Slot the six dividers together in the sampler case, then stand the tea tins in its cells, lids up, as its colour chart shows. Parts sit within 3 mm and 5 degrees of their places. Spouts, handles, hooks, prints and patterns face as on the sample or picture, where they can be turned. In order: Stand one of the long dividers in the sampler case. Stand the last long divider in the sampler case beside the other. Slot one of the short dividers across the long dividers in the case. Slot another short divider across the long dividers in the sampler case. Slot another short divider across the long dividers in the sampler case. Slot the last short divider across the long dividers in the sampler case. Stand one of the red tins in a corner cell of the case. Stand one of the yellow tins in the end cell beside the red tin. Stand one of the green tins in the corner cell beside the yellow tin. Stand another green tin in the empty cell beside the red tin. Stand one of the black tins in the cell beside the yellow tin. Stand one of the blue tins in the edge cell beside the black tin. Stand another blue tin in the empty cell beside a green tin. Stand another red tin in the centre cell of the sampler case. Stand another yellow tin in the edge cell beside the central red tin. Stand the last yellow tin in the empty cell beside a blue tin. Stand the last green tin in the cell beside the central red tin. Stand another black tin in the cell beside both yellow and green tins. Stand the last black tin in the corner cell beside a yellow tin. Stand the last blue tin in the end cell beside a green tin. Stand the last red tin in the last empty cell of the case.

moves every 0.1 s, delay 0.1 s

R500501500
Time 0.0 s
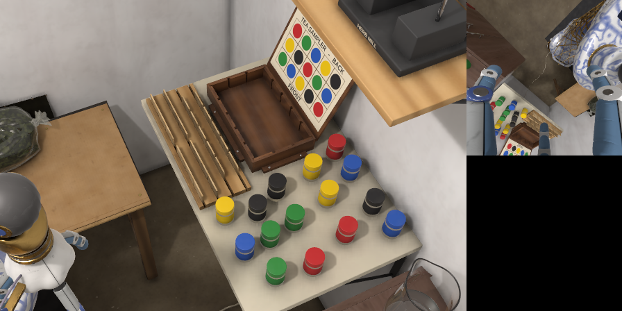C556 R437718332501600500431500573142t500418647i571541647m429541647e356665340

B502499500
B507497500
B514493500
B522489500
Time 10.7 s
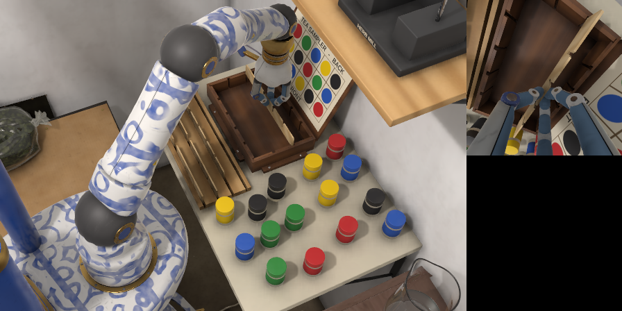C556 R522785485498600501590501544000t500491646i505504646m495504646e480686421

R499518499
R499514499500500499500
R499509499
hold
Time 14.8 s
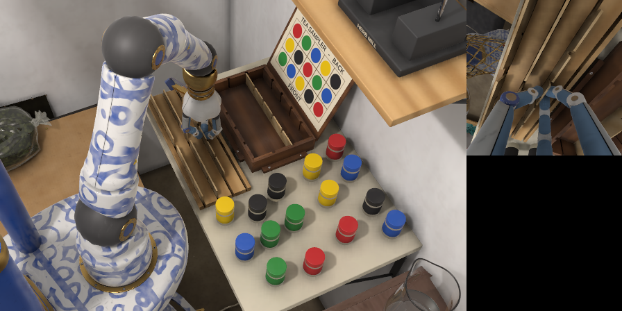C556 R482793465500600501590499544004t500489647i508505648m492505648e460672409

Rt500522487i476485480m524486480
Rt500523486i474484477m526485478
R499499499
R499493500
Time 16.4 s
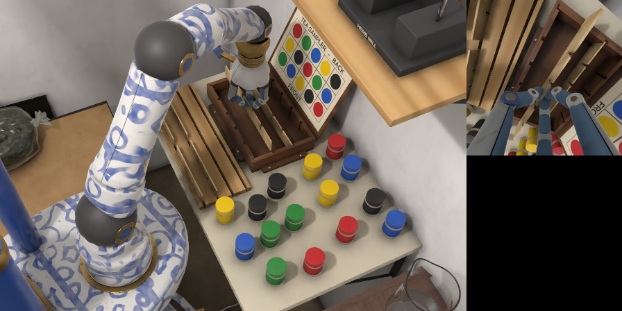C556 R510780478498600503590500543000t500491646i505504646m495504645e471677413

R501504500
hold
R498501499
hold
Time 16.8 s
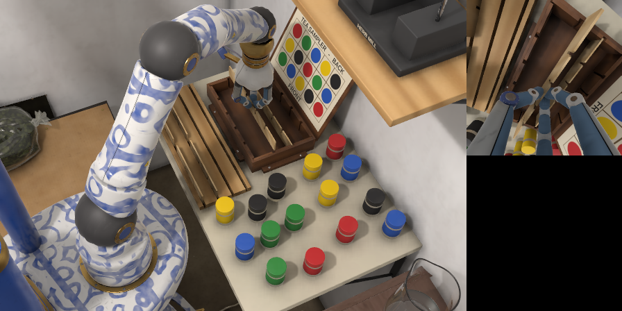C556 R511781479499600503590500543000t500491646i505504646m495504645e472678414

hold
R499502499501499501500
R498504498
R499505498500500501500
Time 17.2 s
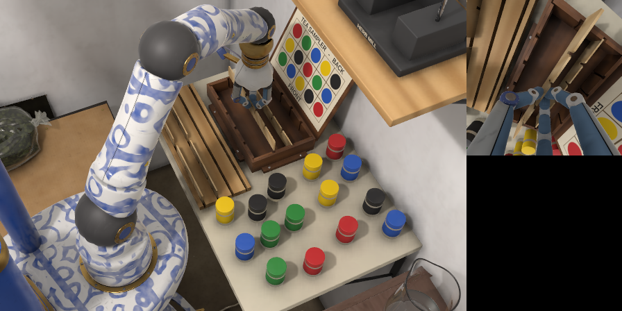C556 R511781479499600503590500544000t500491646i505504646m495504645e472678414

R499505499
R500504498
R500503497
R499503498499500500500
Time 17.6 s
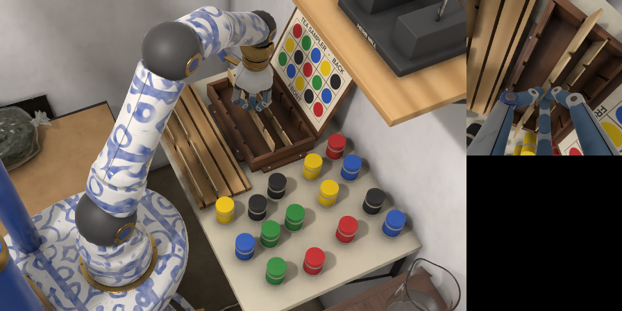C556 R511783479498600503590501544000t500491646i505504646m495504645e473679415

R499505499498500499500
R499508500
R498511499
R498515499
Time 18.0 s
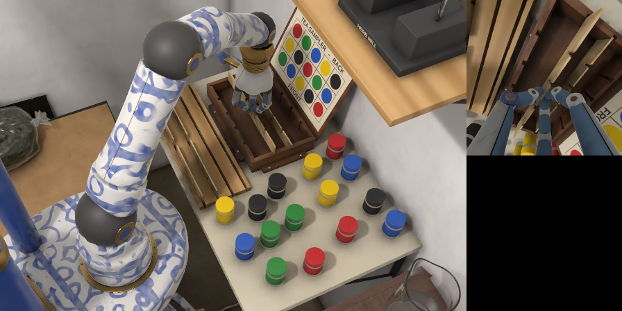C556 R511785479498600501590501544000t500491646i505504646m495504645e474680416

R498517500
R499515500499500500500
R499510499
hold
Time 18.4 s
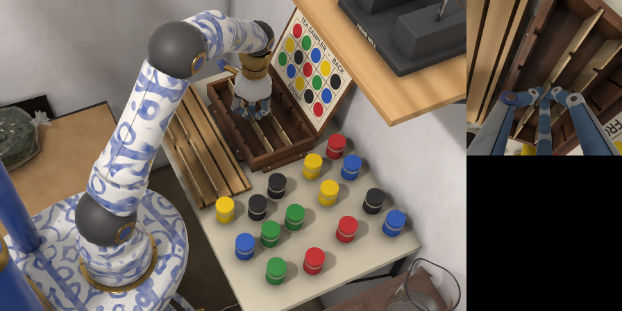C556 R511792479498600501590501543000t500491646i505504646m495504645e475682419

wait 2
Rt500516490i480488484m519488485
R499500499t500506497i493495496m507496496
Rt500499500i501500500m499500500
Rt500499500i501500500m499500500
Rt500499500i501500500m499500500
R499499499t500498499i502501499m499501499
R499493499m498501499
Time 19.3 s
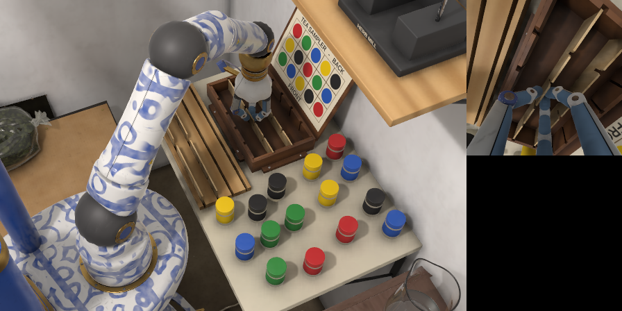C556 R511792479498600500590501543004t500488646i507505646m493505646e475683419

R498486499
R492479499t500496500i506503500m494502500
R484477500t500497501i506502501m495502501
R468483501m496502501
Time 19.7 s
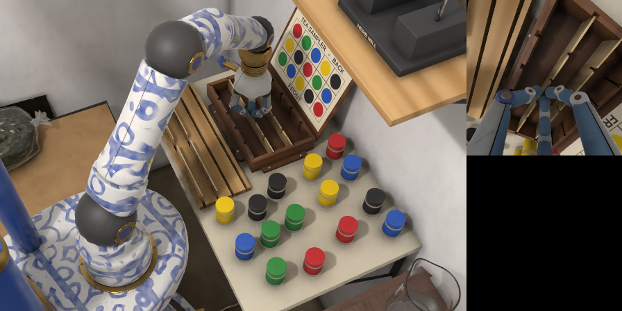C556 R510787479498600500590501543009t500486645i509507645m490507645e473680417

R454492502t500499501m498501501
R447498502500499499500
R446500502
R446501502m499500500
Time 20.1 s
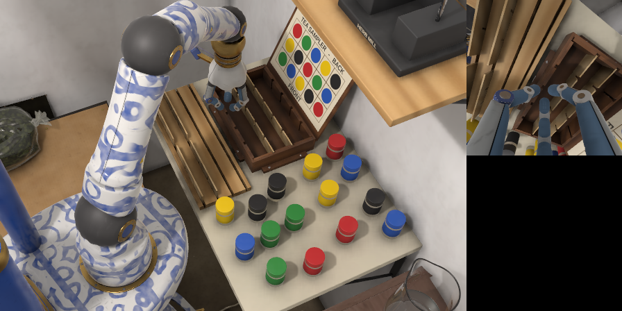C556 R493783480499600501590500544017t500483646i514508646m486508646e464675414

R447501503
R452503502
R459505501
R474508500
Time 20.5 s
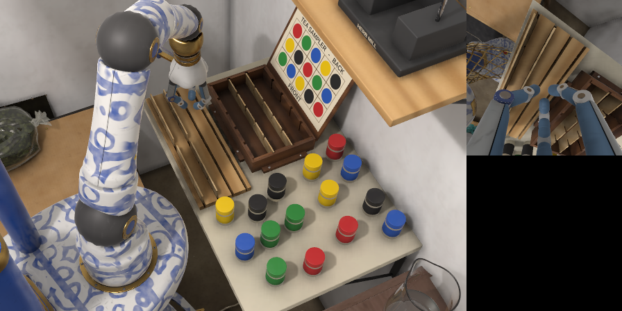C556 R472783480500600501590500544017t500483647i514508646m486508646e456672413

R487509500
R496507499
R498503499501500500500
R499501499
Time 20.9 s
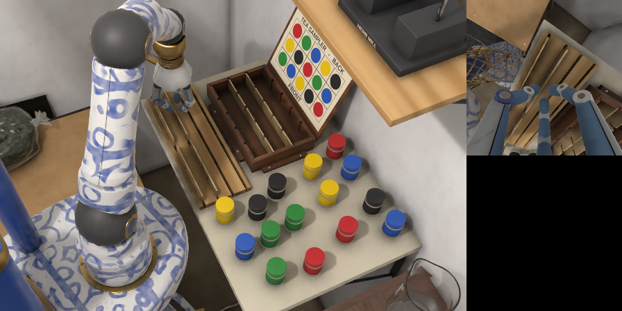C556 R465786481499600500590500544017t500483647i514508646m485508646e454673414

hold
R500502500
R500507500
R500512499t500503500i498499500m502499500
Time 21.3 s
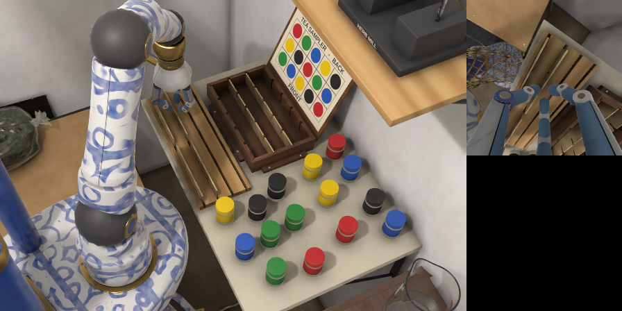C556 R465787481499600501590500544017t500483647i514508646m485508646e454673414

R499515499499501500500t500505500i496498500m504498500
R499513499t500505500
R499508500t500505500i496498500m504498500
Rt500505500i496498500m504498500
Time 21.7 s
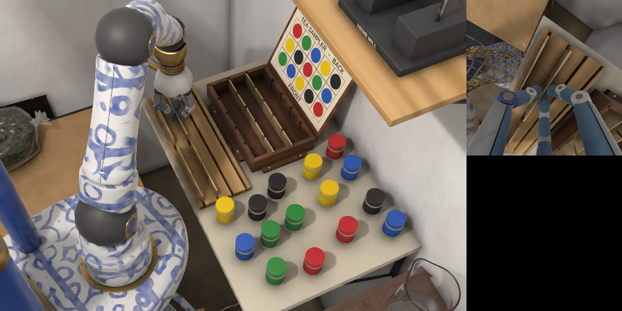C556 R465792481499600500590501543010t500488647i511507646m488507646e455675418

Rt500500499i496497500m504497500
Rt500499500i501500500m504497500
Rm505496499
Rt500502499i498498499m502498499
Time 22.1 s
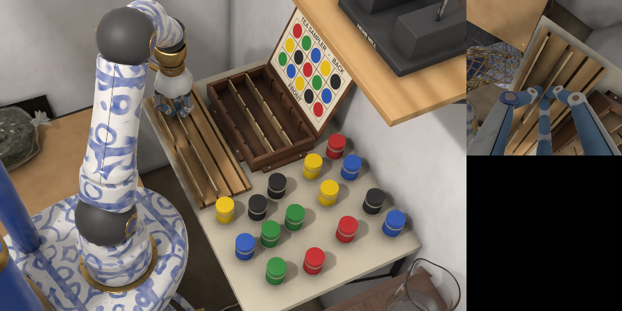C556 R465792481499600500590500543005t500488647i508506647m492505647e455675418

Rt500511494i487492492m511493492
R499500499t500519489i477486484m520488484
R499493499t500524485i473484477m525484477
R500485499t500522486i474485478m525485478
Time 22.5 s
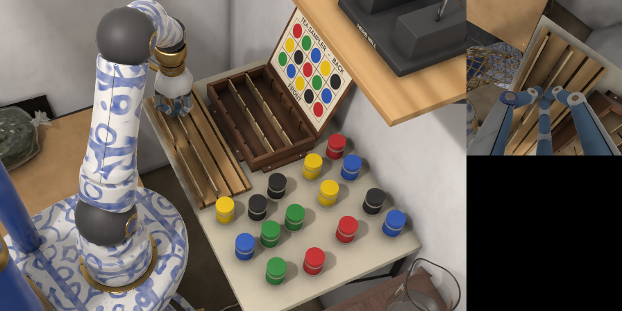C556 R465792481499600500590500543000t500490646i506504645m495504646e455675418

R500476499500499499500
R501471500500497499500i475485479
R509475504500489500500
R518483507500480500500
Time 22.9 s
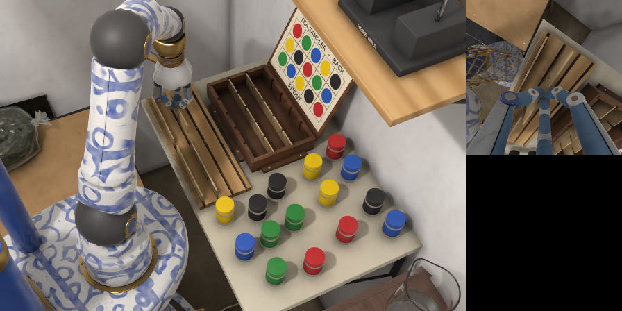C556 R465783481500600500589500545000t500491646i505504645m495504645e454672413

R525492509500473500500
R526497510500470500500
R527500511500468500500
R528500511500467500500
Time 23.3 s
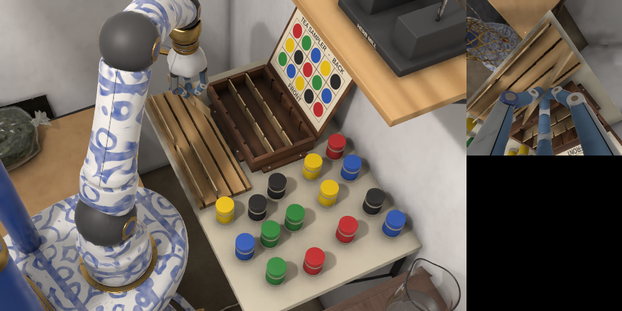C556 R475778485500600501568500573000t500491646i505504645m495504645e458673414

R528500510500467500500
R528501510500467500500
R527501511501467500500
R528500511501467499500
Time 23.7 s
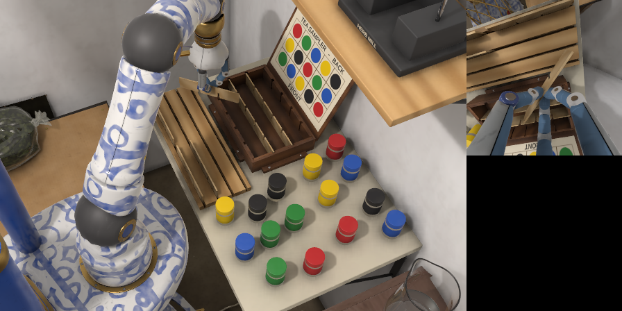C556 R487778490499600500527500596000t500491646i505504645m495504645e467678418

R528500510500467499500
R527501510500468500500
R527502510500471500500
R526503509501476499500
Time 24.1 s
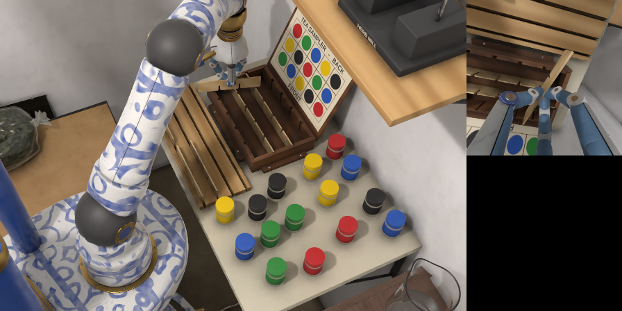C556 R499778495500600500480500598000t500491646i505504645m495504645e475684421

R518505507501484499500
R511507504
R504506501500498500500
R501504500
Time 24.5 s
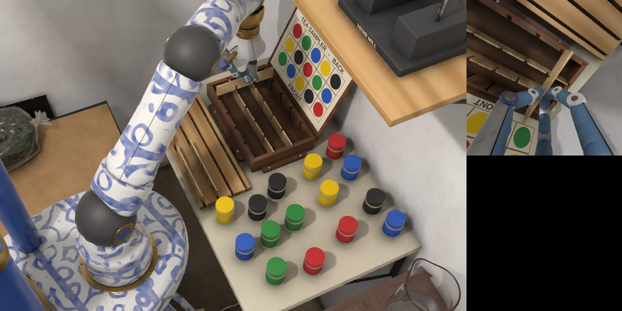C556 R507780499500600500457500590000t500491646i505504645m495504645e481689424

hold
R498501499
hold
hold
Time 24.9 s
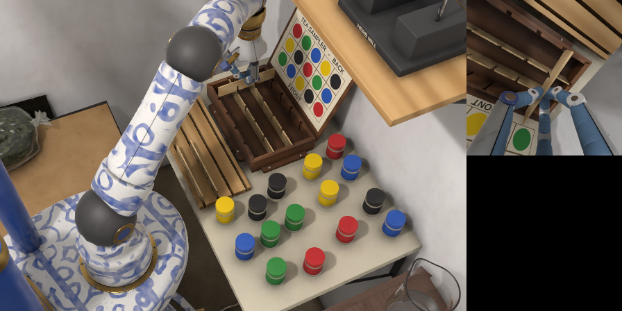C556 R508781499500600500456500590000t500491646i505504645m495504645e482690424

R499501497
R498502496
R498503497
R499503498
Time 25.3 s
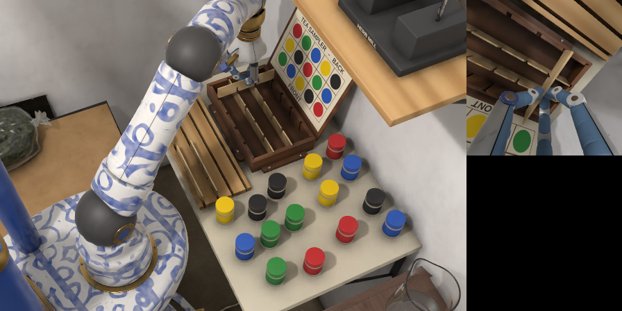C556 R507782499500600500456500590000t500491646i505504645m495504645e481689424

R499505499
R499506499
R499510499e511514508
R499513498
